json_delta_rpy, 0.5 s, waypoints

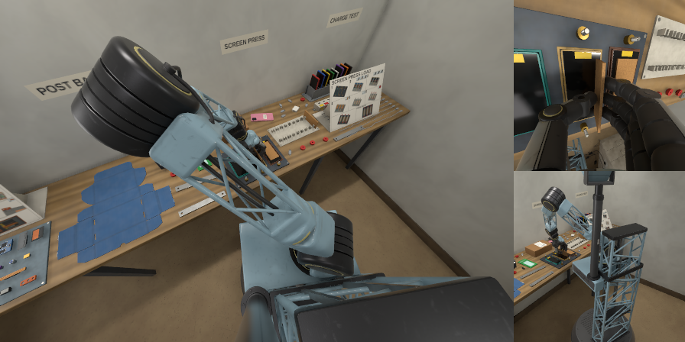R 583 117 66, 15 -39 -91, 32 -85 42, 5, tips 0 -16 176, 30 13 178, 0 13 178, -30 13 178. Base. Camera 8 194 805, 52 -7 -85, -14 -99 0

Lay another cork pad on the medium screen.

{"arm": {"position": {"x": -3.9, "y": 10.1, "z": -2.3}, "grip": 0.10, "thumb": {"thumb_x": 0.0, "thumb_y": -5.5, "thumb_z": 0.0}, "index": {"index_x": 0.0, "index_y": 4.9, "index_z": 0.0}, "middle": {"middle_x": 0.0, "middle_y": 6.3, "middle_z": 0.0}, "ring": {"ring_x": 0.0, "ring_y": 6.3, "ring_z": 0.0}}}
